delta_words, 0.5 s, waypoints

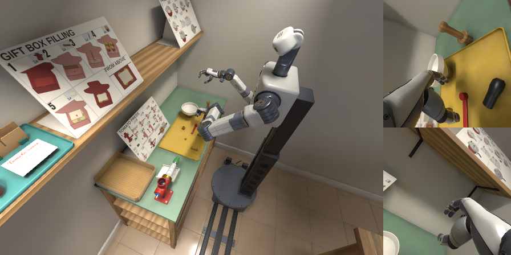R 140 754 1290, -57 79 22, -72 -61 33, 51, tips 15 14 124, 23 80 125, 6 80 125, -10 40 66, -21 39 60. L 126 1003 1079, -44 88 -15, 32 0 -95, 81, tips 15 0 125, 24 -94 126, 6 -98 125, -10 -40 66, -21 -39 60. Base. Camera 1891, 5 72 70, 100 -6 0

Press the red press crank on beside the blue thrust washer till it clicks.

R right 0 close 1t499499500i500501500m500501499r500500500l500500500 L left 10 down 39 near 1 tipaway 0 close 33t500485500i500518500m500521500r500500500l500500500 B500500500
